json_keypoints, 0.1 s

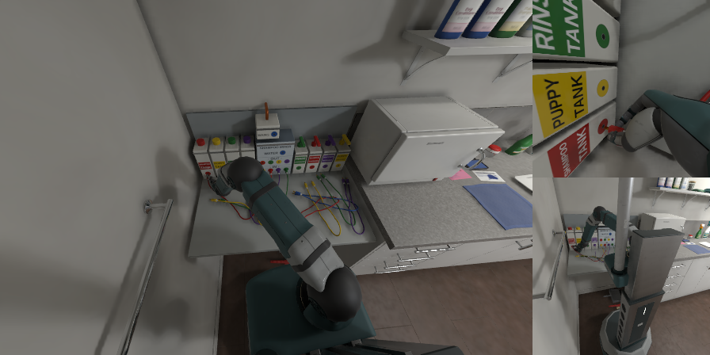R 711 370 901, 74 67 -6, 15 -24 -96, 3, tips 18 34 124, 16 59 125, 7 45 62. Base. Head -10 49. Camera 17 160 1661, 64 -11 -76, -17 -99 0
{"arm": {"points": [622.0, 289.1, 908.1, 709.1, 372.3, 912.5, 712.5, 366.7, 890.2], "thumb": [18.1, 34.1, 124.0], "index": [15.6, 59.5, 125.3], "middle": [6.7, 45.2, 62.1]}, "base": [0.0, 0.0, 0.000], "head": [-0.169, 0.861]}

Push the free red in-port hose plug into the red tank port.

{"arm": {"points": [624.6, 289.9, 907.0, 712.1, 372.6, 909.7, 715.0, 367.7, 890.5], "thumb": [20.2, 46.1, 120.1], "index": [17.7, 45.4, 120.1], "middle": [6.7, 45.3, 62.1]}, "head": [-0.171, 0.861]}
